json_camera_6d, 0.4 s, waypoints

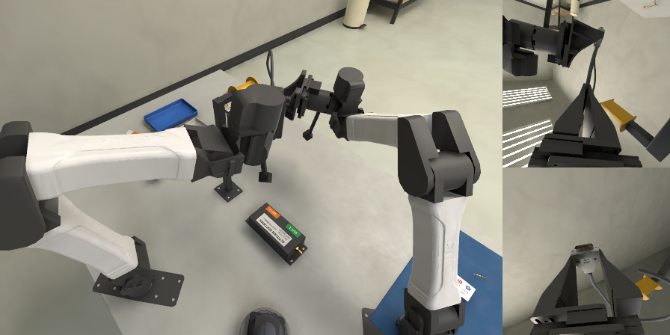R 67 -185 752, -94 -28 18, -33 82 -47, 39. L 44 -119 588, 24 -66 71, -97 -19 15, 5. Camera 641, 0 -64 -77
{"right": {"position": [0.067, -0.185, 0.752], "rotation": [0.015, 0.498, 0.867, -0.329, 0.821, -0.466], "gripper": 0.039}, "left": {"position": [0.044, -0.119, 0.588], "rotation": [-0.035, 0.727, 0.686, -0.969, -0.193, 0.155], "gripper": 0.005}}

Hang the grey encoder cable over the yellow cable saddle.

{"right": {"position": [-0.008, -0.159, 0.756], "rotation": [0.073, 0.568, 0.820, -0.182, 0.816, -0.549], "gripper": 0.029}, "left": {"position": [0.030, -0.116, 0.590], "rotation": [-0.018, 0.730, 0.683, -0.994, -0.085, 0.065], "gripper": 0.000}}
